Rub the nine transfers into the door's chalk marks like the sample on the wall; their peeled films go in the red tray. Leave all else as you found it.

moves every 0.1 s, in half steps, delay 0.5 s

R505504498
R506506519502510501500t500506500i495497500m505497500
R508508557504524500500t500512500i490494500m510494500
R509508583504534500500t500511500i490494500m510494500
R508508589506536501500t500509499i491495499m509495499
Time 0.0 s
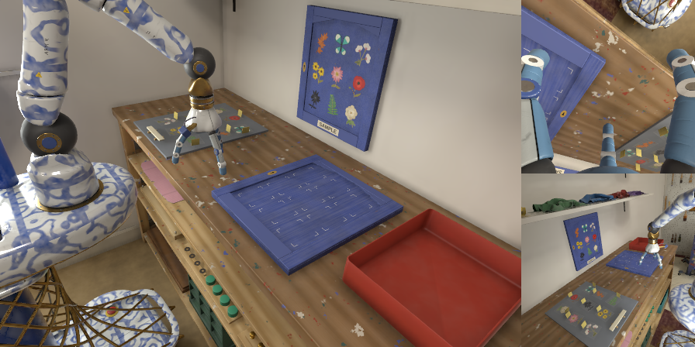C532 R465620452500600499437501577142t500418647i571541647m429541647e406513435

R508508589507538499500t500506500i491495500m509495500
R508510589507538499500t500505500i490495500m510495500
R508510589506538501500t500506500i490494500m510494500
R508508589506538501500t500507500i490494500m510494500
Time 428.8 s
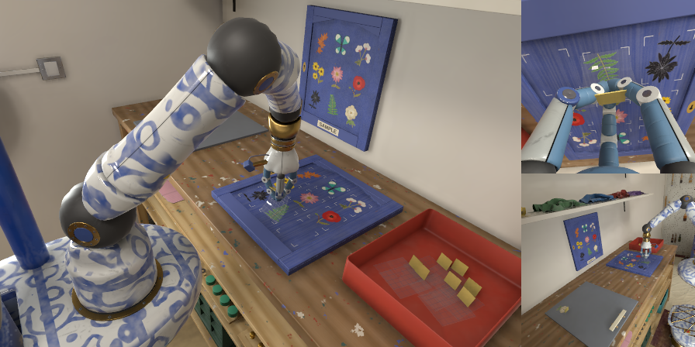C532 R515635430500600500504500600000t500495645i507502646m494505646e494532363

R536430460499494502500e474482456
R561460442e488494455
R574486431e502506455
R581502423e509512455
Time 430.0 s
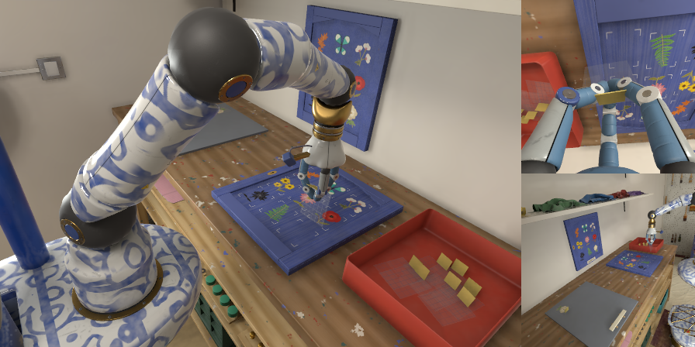C532 R539615401499600500500500600000t500495645i507502646m494505646e489530342

R580504425e527536480
R580504425e530542482
R580506425
R574522431
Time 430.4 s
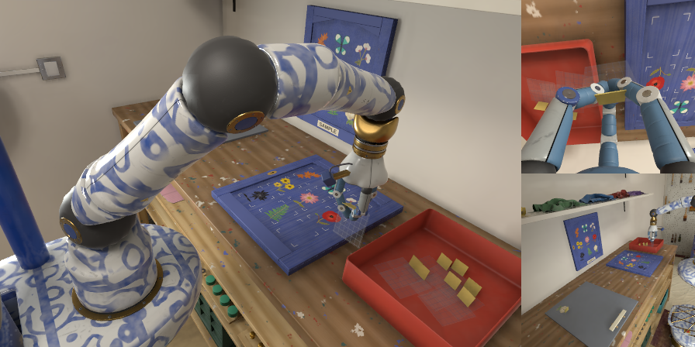C532 R555616385499600500499500600000t500495645i507502646m494505646e493536336

R565540444
R544564465499502497500
R525582488
R517584507
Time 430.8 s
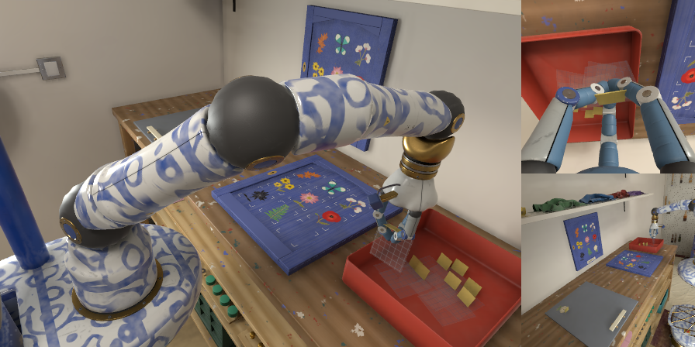C532 R572616369499600500499500600000t500495645i507502646m494505646e500545332

R521576516
R529562523e528544520
R536552526
R537546529
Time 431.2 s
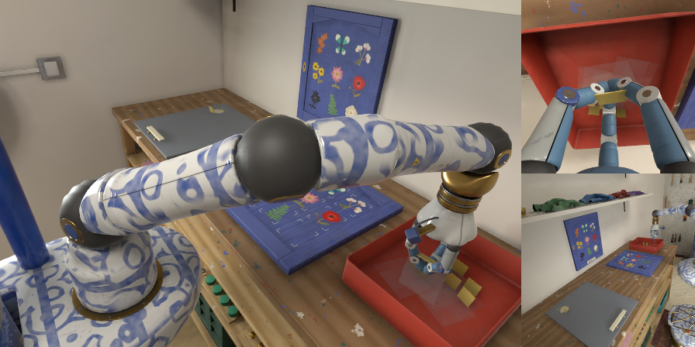C532 R582630361499600500500500600000t500495645i507502646m494505646e507555332

R536542526
R523528517
hold
hold
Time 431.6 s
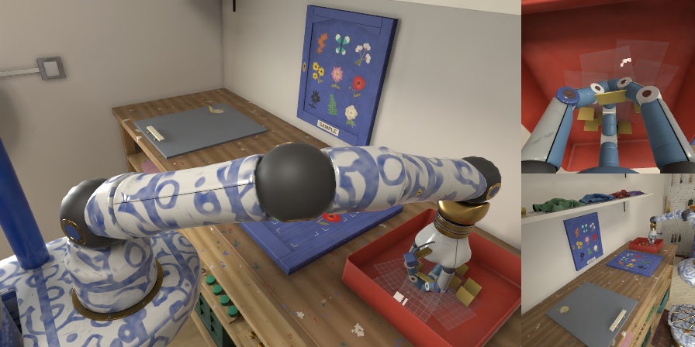C532 R587641365499600500500500600000t500495645i507502646m494505646e513565336

Rt500518489
Rt500514492i481490487m520486484
Rt500505497i493496496m507495495
Rt500499500i501500500m499500500
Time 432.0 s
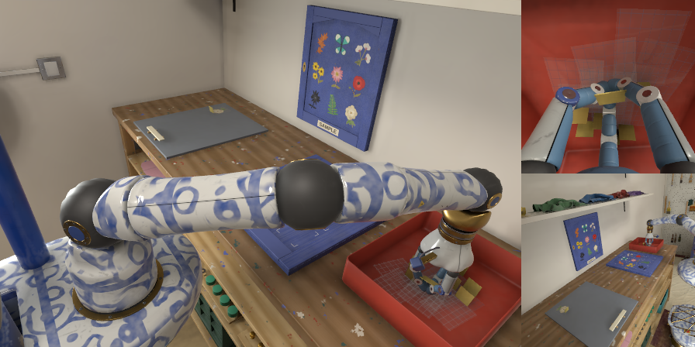C532 R592647369500600500500500600000t500495645i507502646m494505646e517571342

Rt500499500i501501500m499501500
Rt500498500i501501500m499501500
Rt500498499i501501499m499501499
Rt500494500i504502500m496502500
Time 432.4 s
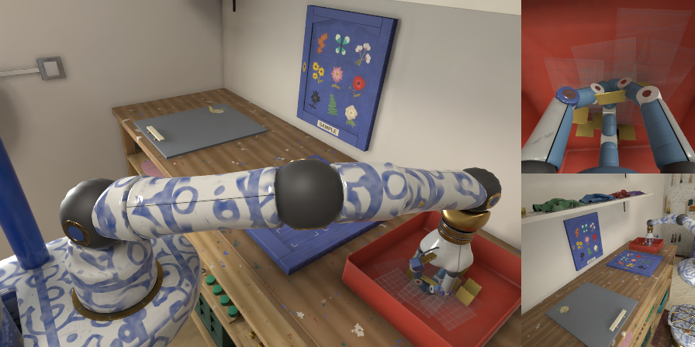C532 R592647369500600500500500600000t500495646i507502646m493506646e517571342

Rt500488501i509506500m490505500
Rt500488501
Ri506505500m493502500
Rt500496500
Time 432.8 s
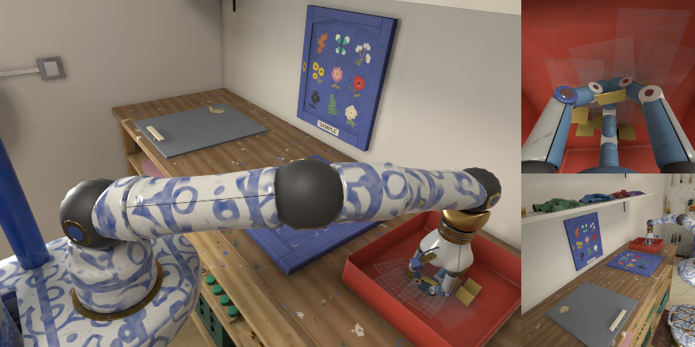C532 R592647369500600500500500600004t500492646i509504646m491507646e517571342

Ri502502500
R500500500
R500492500
R500478500
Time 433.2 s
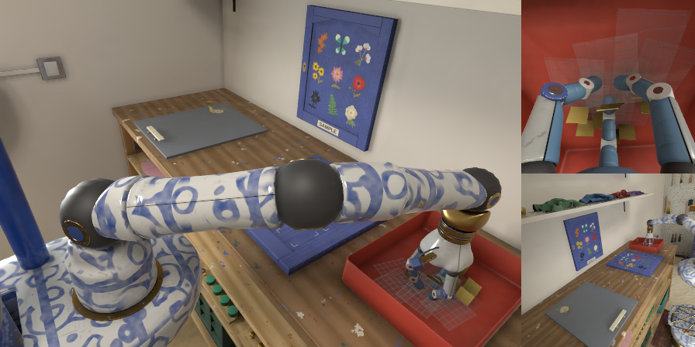C532 R592647369500600500500500600025t500480646i517509646m482511646e517571342

R500444500
R500412500
R498394499
R497400501
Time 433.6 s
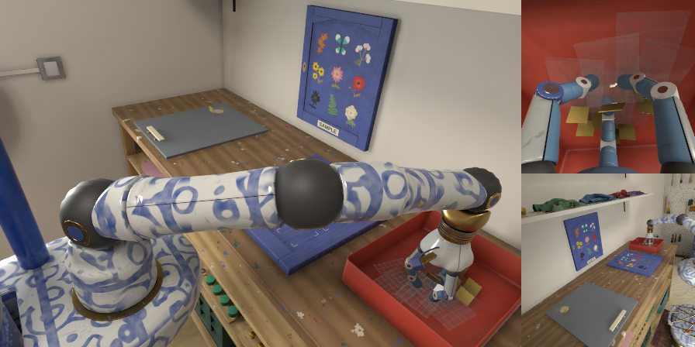C532 R592646369500600500500500600028t500478646i519511646m481511646e516571342

R500436500
R500478500
hold
hold
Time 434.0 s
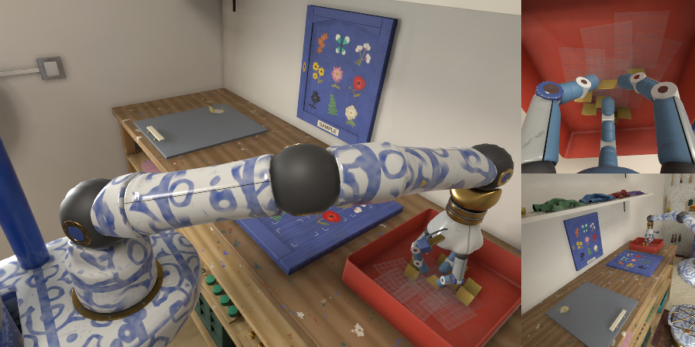C532 R592629369500600500500500600028t500478646i519511646m481511646e515564344

R499502502
R498502512500494500500
R493504537501484503500
R485506576502468505500
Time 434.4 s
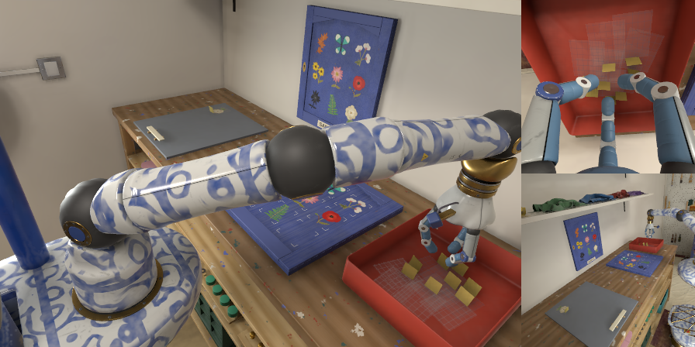C532 R592621369500600500500500600028t500478646i519511646m481511646e514562346

R477508617502452505500
R463508655502434505500
R445508684502422508500e497506614
R423508704504410509500e487502632
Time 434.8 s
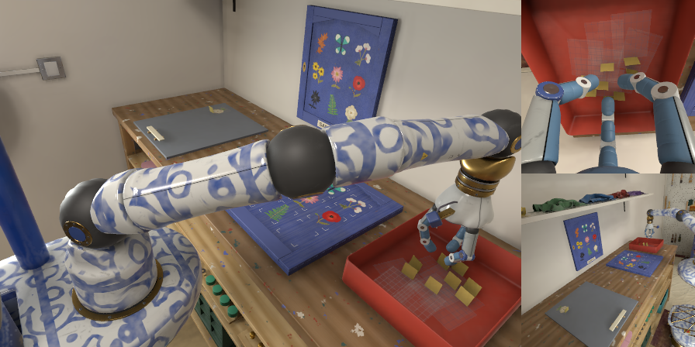C532 R592621372499600500495500600028t500478646i519511646m481511646e514562348

R398506715506402510500e476504640
R376502715508398511500e461508638
R359502708508396511500e447510638
R345502691508398511500e436510629
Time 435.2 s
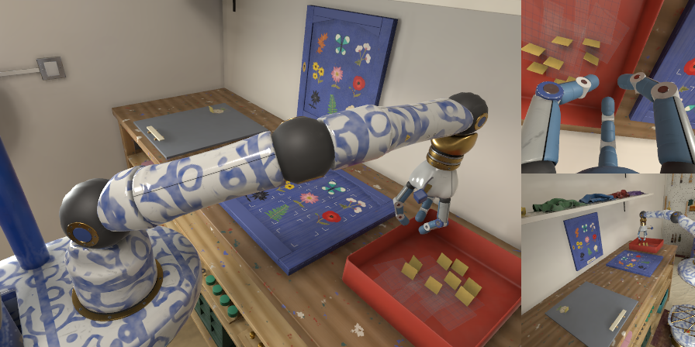C532 R582622408493600500446497584028t500478646i519511646m481511646e516564365

R339500669508404511500e428510618
R343498642509412509500e428504598
R358496614509424509500e432504579
R380498585507438508500e440504560
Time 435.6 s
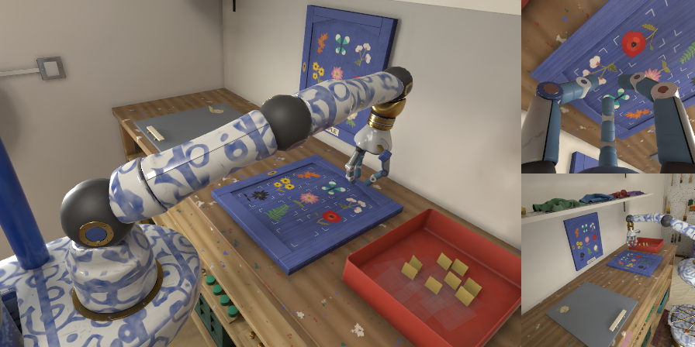C532 R560622446487599496407489534028t500478646i519511646m481511646e508566394

R409500557505456507500e455502541
R444500531504474505500
R478500511
hold
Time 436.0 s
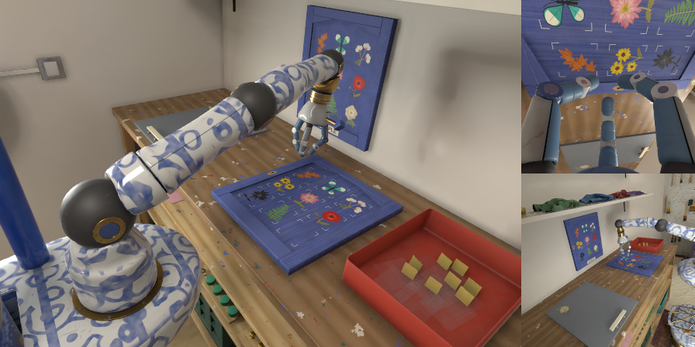C532 R525621480483598491408481466028t500478646i519511646m481511646e493568415

R501504498500500500500
hold
hold
B500502500
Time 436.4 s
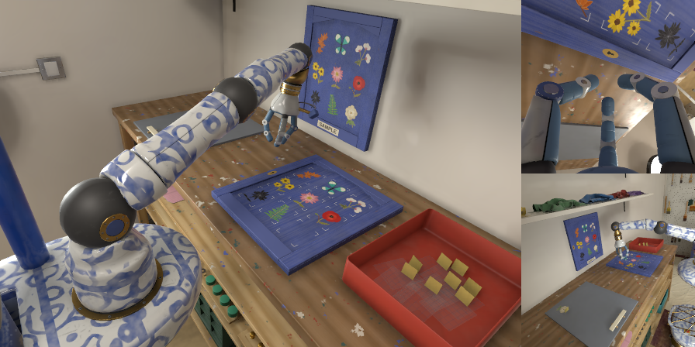C532 R515621486482598490415479451028t500478646i519511646m481511646e487568421

B501507500
B502513500
B502518500
B502523500
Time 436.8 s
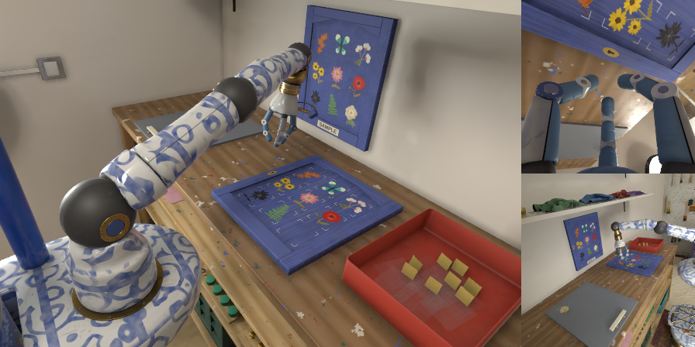C532 R515621486482598489416479451028t500478646i519511646m481511646e487569421

B503529500
B504534500
B505538500
B505542500
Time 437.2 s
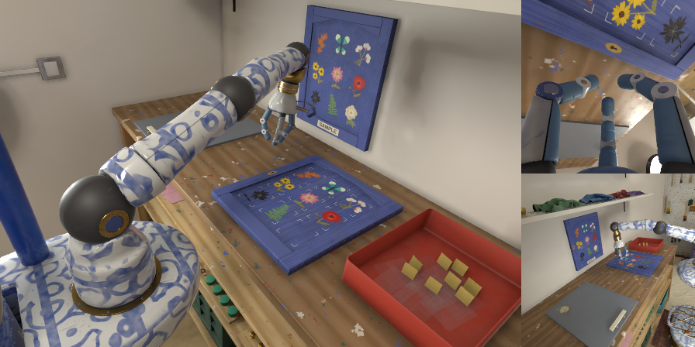C532 R513621490482598490415479451028t500478646i519511646m481511646e485569425

B506547500
B507551500
B506552500
R489500474501500503500 B505554500
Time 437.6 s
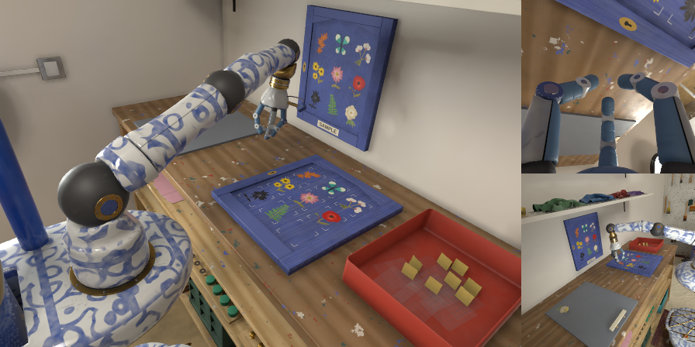C532 R506622502482598489415479451028t500478646i519511646m481511646e478569437

R484508480 B506558501
R488502473 B507560501
B508562500
B508562500
